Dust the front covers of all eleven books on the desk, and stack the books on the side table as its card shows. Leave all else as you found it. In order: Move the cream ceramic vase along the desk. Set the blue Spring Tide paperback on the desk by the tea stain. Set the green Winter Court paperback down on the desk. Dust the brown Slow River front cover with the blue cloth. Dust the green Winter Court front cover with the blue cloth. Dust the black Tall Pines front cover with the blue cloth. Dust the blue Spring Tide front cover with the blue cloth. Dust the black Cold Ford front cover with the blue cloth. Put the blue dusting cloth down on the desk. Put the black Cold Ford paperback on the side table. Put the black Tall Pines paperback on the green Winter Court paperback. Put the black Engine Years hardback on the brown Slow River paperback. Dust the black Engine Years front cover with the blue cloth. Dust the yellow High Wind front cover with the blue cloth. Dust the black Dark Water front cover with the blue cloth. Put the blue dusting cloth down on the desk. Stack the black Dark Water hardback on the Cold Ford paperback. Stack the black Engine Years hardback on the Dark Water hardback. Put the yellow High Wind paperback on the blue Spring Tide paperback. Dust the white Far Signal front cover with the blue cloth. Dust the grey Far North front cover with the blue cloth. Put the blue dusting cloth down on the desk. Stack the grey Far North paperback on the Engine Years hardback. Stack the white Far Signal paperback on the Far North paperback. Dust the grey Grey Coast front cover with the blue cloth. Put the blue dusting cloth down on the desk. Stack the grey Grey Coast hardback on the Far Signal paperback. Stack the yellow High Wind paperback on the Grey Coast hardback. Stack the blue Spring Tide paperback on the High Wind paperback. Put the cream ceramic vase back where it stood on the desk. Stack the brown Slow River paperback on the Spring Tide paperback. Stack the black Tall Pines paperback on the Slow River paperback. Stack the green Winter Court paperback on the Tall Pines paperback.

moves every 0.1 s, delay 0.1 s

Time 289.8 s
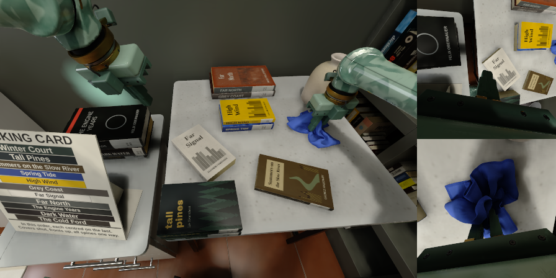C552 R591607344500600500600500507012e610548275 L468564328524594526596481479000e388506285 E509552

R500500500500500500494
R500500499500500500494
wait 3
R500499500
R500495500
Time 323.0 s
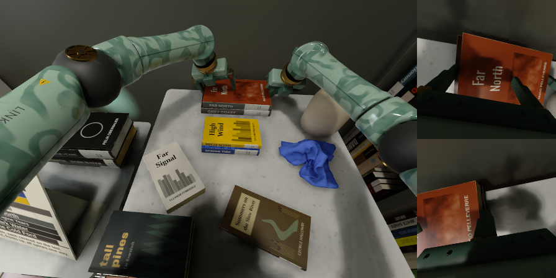C552 R563603384489588547599513497000e585555287 L514599387531590531595474481110e454539312 E509552

R484499500 L516498497500501498500
L516498496
R484499500
hold
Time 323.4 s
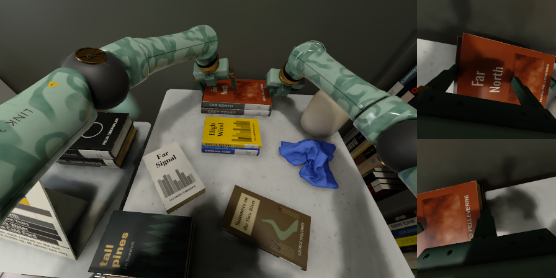C552 R563603384492588547599511496000e584555288 L514599388528591532596477482110e457539311 E509552

hold
R485494498 L514491493
R485488495 L513485490
R486482491 L512481487e484483502
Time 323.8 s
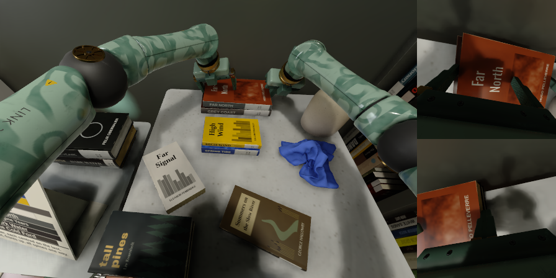C552 R563601383493588547599511495000e585554287 L514597386528591532596477482110e455537311 E509552

R486481489 L510481485
R487487492 L510487488
L511494493499502495500
hold
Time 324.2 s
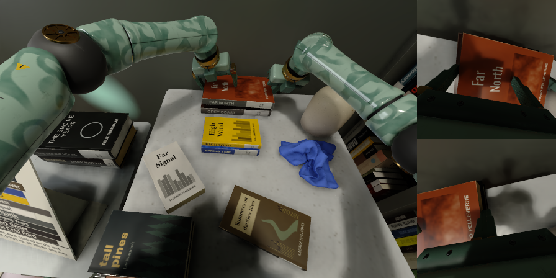C552 R562597380492588547599511496000e589554286 L514593384528590532595477481110e450532312 E509552

hold
hold
hold
B499502502
B499503504
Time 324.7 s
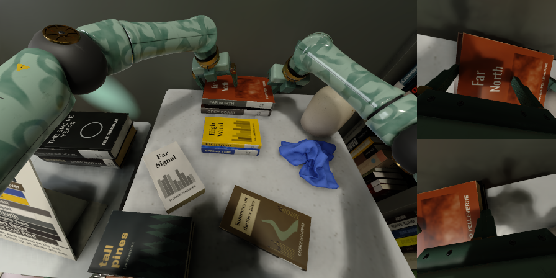C552 R563597380492588547599511496000e589554286 L514593384529590531595476481110e450532312 E509552

B498504505
B497506507
B497508508
B497508510
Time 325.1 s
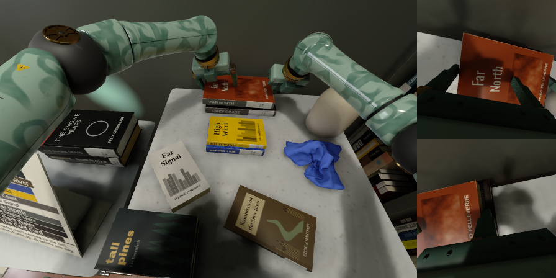C552 R562597380492588547599511496000e589554286 L514593384529591531595476481110e451532313 E509552

B496509511
B496509511
B496510511
B496510511
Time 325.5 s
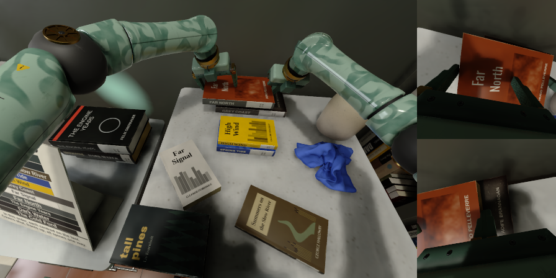C552 R563597380492588547599511496000e590554286 L514593384529590531595476481110e451532313 E509552

B496509511
B496508511
B496508509
B497507508
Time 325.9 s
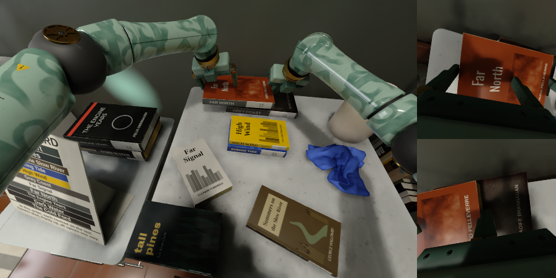C552 R563597380492588547599511496000e590554286 L514593384529590531595476481110e451532313 E509552

B498505506
B498504505
hold
B499503503
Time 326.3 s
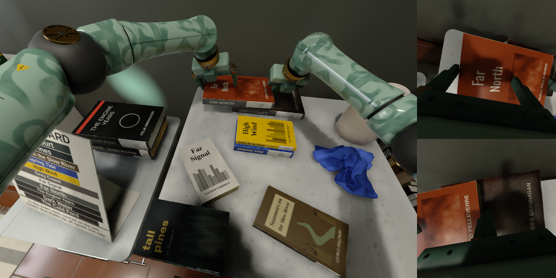C552 R562597380492588547599511496000e589554286 L514593384529591531595476481110e450532312 E509552

B496509511
B492517521
B491520524
B494513515
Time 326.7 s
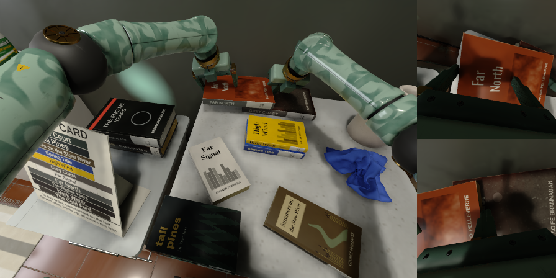C552 R563597380492588547599511496000e590554286 L514593384529590531595476481110e451532312 E509552

hold
hold
hold
hold
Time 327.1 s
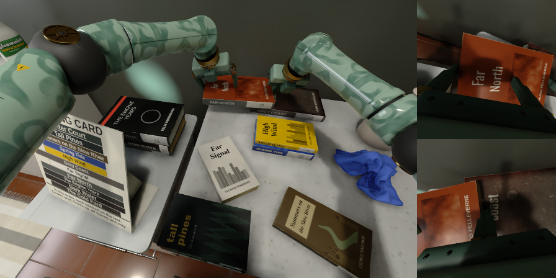C552 R562597380492588547599511496000e588554286 L514593384529591531595476481110e450532312 E509552

hold
hold
hold
hold
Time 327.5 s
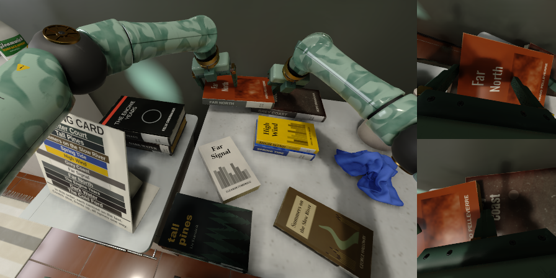C552 R562597380492588547599511496000e589554286 L514593384529590531595476481110e450532312 E509552

R480492496501498504500 L504493493
R473488493 L497488491
R461481488 L485481487500503496500
R452476484500499503500 L475475484499504496500
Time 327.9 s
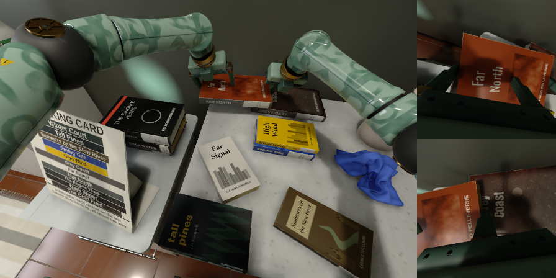C552 R559595379492588547599511495000e589554286 L510591383529590531595476481110e446530312 E509552

R445473481500500503500 L468473482499504495500
R442474480500500504500 L465474481499504495500
R441479479500499504500 L463479480499504496500e450487487
R440484478501499504500 L461483481499504496500e453491485
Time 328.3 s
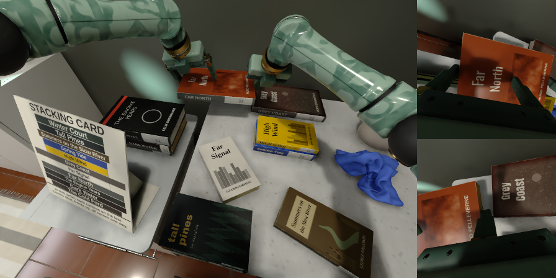C552 R541586372494588547599511491000e586550288 L492581377530590531595476478110e426523310 E509552

R438489478501500504500 L460489481499505496500e453497482
R438493478500500503500 L458492480499505496500
R438497477500499503500 L458496480499504496500
R438498477500499504500 L457498480499504496500
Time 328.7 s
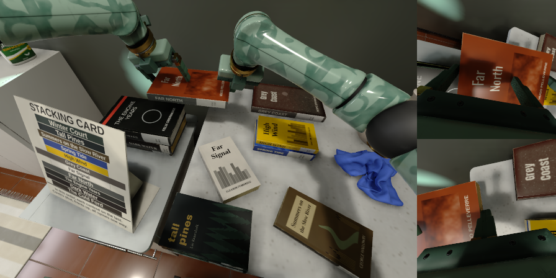C552 R520583365496588548599511488000e577548291 L471578371531590529594476474110e406520303 E509552

R439501477500500504500 L458502480499504496500
R440504477500500503500 L458505481499504496500
R441508478500500503500 L458508481499504497500
R442511478501500503500e460501499 L459510481499504497500e471511473
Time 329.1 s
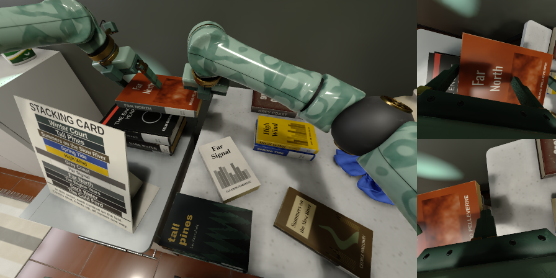C552 R498585357497588548598512485000e563548293 L450581365533590528593475472110e389524293 E509552

R448513480501500503500 L465513483499504497500e477510476
R457514483 L473515486
R471515489500499503500 L486516490500503497500
R483514494 L498515494
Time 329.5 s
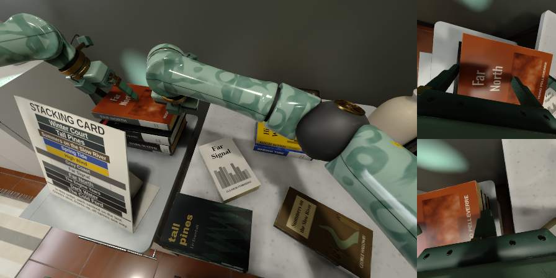C552 R481592351498588548598512483000e548549292 L433587360533590527592475469110e379529283 E509552

R490508496 L506508497
R492502497
L508497497
hold
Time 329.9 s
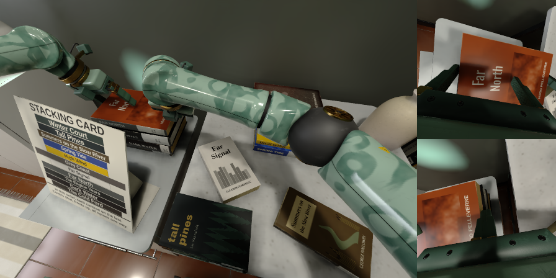C552 R480595350498588548598512483000e545551291 L432591360534590527592475468110e378531281 E509552

hold
hold
R493499497 L509499497
R493501497 L509501497
R493503498 L509503497
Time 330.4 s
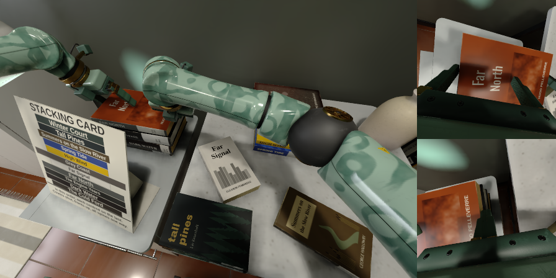C552 R480596350498588548598512483000e545552291 L432592359533590527592475468110e378531281 E509552

R493503498 L508503497
R493503497 L508503497
R500499499500500500500 L500498499500500500500
hold
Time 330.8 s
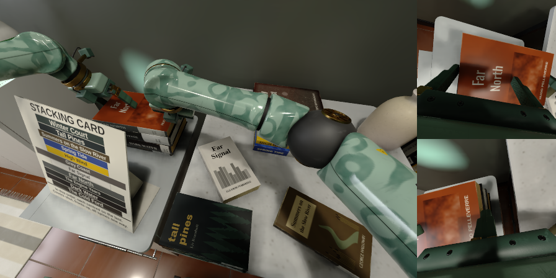C552 R480597350498587548598512483000e545552291 L432594360533590527592475469110e378532282 E509552

hold
hold
hold
hold
R503499499 L498499500
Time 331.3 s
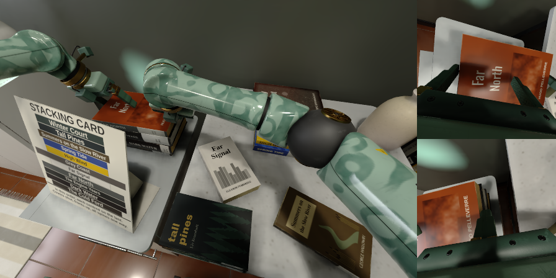C552 R480597350498588548598512483000e545552291 L431593360533590527592476469110e378531282 E509552

R506499498 L494499501
R510499497 L491499501
R511500497 L490499501
R507500498 L493499501
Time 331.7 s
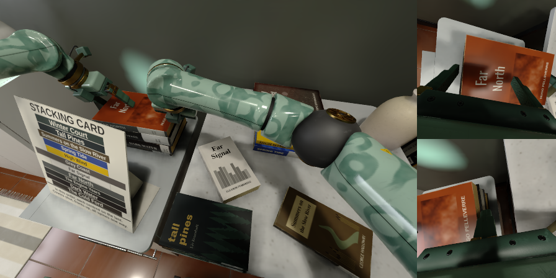C552 R482597350498588548598512483000e548553291 L429593360534590527592475468110e377532281 E509552

hold
R500499499
hold
R500498499 L500498500
R501494500 L500494500
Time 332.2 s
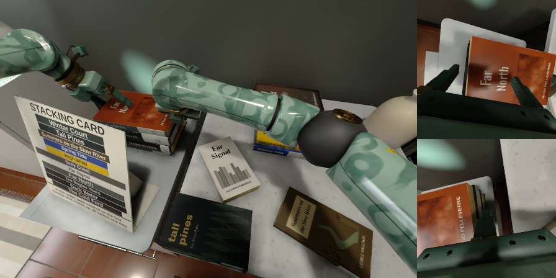C552 R484597349498588548598512483000e550553292 L428593360534590527592475468110e377532281 E509552

R501488500 L500488500
R501480499 L500480499
R501475499 L499474499
R501477499 L499477499
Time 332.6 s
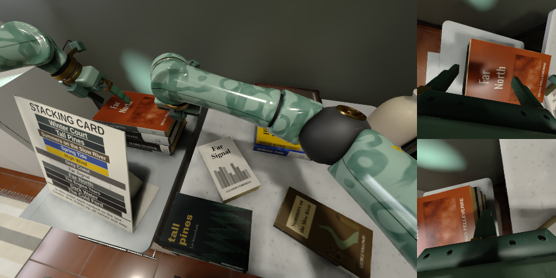C552 R484592349498588548598512483000e550551292 L427588361534590527592475469110e377531280 E509552

R501484499 L500484499
R501492500 L500492500
R500497500
hold
